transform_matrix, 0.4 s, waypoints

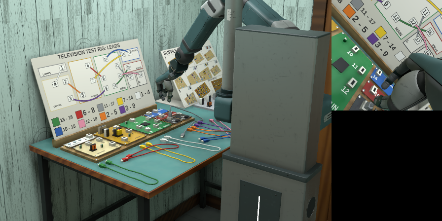R 218 649 124, 15 0 -99, 5 100 0, 8, tips 15 30 125, 16 63 126, 6 43 75. Base. Camera -1289 -545 698, 74 59 -31, 62 -78 0
matrix: -0.987 0.049 0.153 0.218 0.049 0.999 -0.005 0.649 -0.153 0.003 -0.988 0.124; gripper: 0.008; thumb: 0.015 0.030 0.125; index: 0.016 0.063 0.126; middle: 0.006 0.043 0.075
base: 0.000 0.000 0.000

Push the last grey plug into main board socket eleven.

matrix: -0.968 -0.082 0.237 0.198 -0.079 0.997 0.023 0.604 -0.238 0.003 -0.971 0.122; gripper: 0.012; thumb: 0.015 0.027 0.125; index: 0.016 0.066 0.126
